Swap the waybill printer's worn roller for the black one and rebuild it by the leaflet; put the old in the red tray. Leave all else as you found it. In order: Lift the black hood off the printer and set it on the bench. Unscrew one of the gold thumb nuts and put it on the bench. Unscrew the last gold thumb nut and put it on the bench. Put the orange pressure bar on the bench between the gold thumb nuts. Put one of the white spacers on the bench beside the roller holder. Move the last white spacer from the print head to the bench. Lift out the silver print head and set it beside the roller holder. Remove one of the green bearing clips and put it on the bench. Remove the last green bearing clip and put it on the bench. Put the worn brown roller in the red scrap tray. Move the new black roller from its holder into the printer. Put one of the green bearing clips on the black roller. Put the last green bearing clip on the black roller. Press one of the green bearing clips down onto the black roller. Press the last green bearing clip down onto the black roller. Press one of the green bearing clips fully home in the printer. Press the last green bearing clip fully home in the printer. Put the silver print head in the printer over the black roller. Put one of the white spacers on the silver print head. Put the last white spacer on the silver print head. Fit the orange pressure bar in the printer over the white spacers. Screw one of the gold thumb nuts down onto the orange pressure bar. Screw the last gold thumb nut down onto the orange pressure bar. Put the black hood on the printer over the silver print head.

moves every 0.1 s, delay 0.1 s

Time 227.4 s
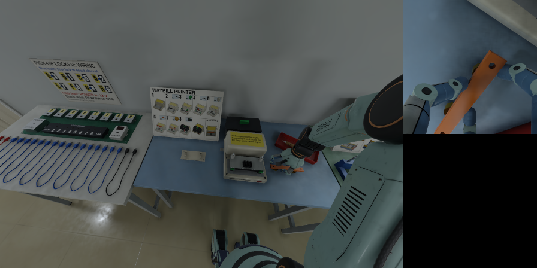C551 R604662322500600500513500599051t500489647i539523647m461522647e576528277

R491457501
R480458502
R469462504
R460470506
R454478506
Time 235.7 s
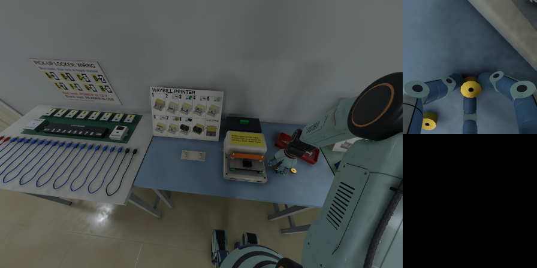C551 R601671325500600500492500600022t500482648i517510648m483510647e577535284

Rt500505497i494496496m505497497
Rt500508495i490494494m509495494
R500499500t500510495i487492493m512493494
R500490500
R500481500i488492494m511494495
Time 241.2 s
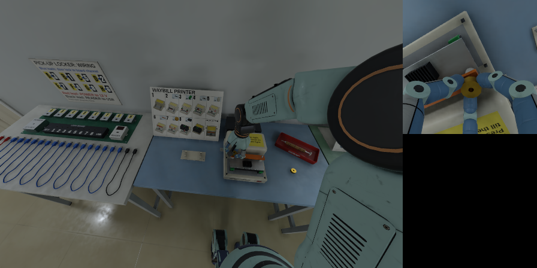C551 R540643332500600499479501598019t500483647i517508647m486509646e549520270

R499500502501559500500
R500500502501559500500
R500500502500559500500
R500500502500559500500
R500500502501559500500
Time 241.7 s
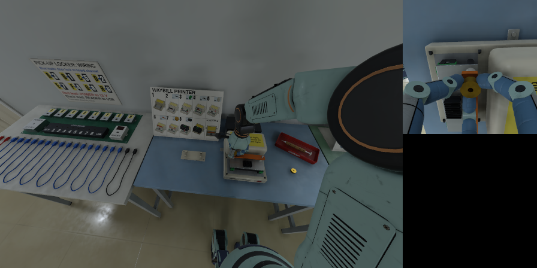C551 R540643332500600499579500562019t500483647i516509646m485508646e549520270

R501500502501559500500m516494492
R501500502500559500500
R501500502500559500500
R501500502500560499500
R501500501500559499500
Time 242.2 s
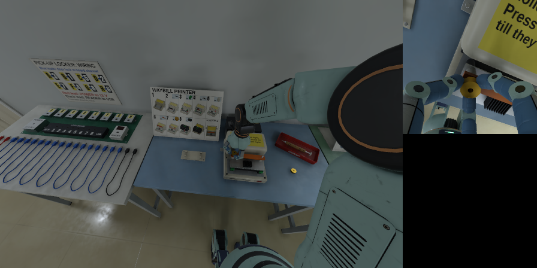C551 R540643333500600499590500457019t500483647i515509646m484508646e549520270

R501500501501559499500
R501500501501555500500
R501500501500535500500i484490490m517494491
R501500501500513500500
hold
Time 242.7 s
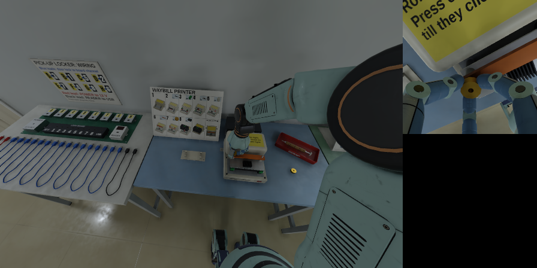C551 R540643333500600500536500407019t500484647i516509646m485509646e549520270

hold
R502499500500497500500t500510496i487492493m513494494
R502498500500492500500t500503498i495497498m504498498
R501496500500474500500t500499500i501501500m499501500
R501494500500455500500t500497500i503501500m498502500
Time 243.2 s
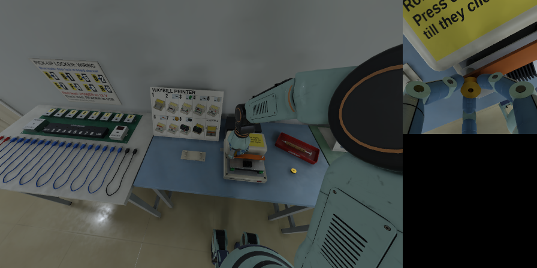C551 R540643333500600500551500414021t500482647i516510647m482508647e549520270

R501493500500446500500t500497500i504501500m499503500
R501495499500444500500
R500497500500445500500i501500500
R500499500500445500500t500499500
R500500500500445500500
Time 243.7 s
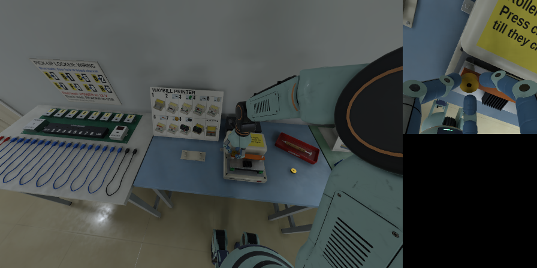C551 R540640333500600500600500499027t500479647i519511647m482511647e549519268

R500500500500444500500
R500500500500445500500
R500500500500445500500
R500500500500445500500
R500500500500445500500
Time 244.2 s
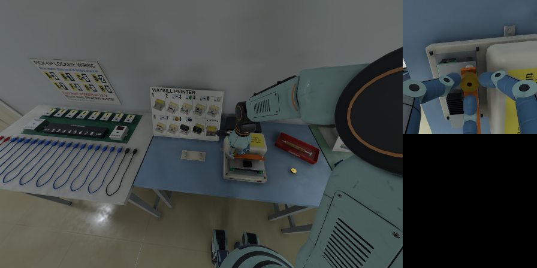C551 R540640333500600500551500586027t500479647i519511647m482511647e549519268

R500500500499445500500
R500500500499445500500
R500500501500445500500
R500500500500445500500
R500500500500445500500
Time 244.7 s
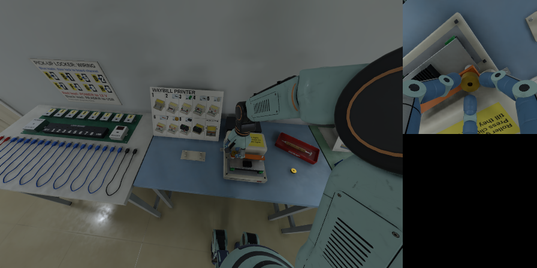C551 R540640333500600500452500588027t500479647i519511647m482511647e549519268

R500500500500445500500
R500500500500445500500
R500500500500445500500
R500500500500445500500
R500500500500445500500
